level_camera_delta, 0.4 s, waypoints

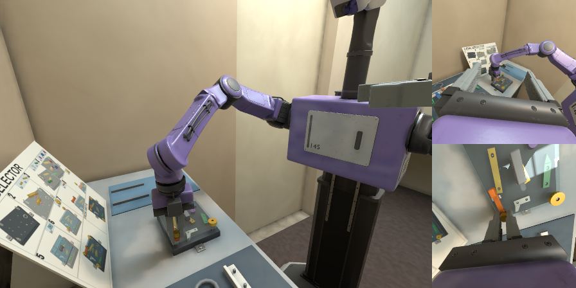R -111 374 432, 0 100 0, 95 -1 31, 15. L 232 27 309, -89 9 45, 45 3 89, 94. Base. Camera 429, -1 31 95, 100 2 0

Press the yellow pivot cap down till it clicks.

R500498500500500500485 L500500500 B500500500
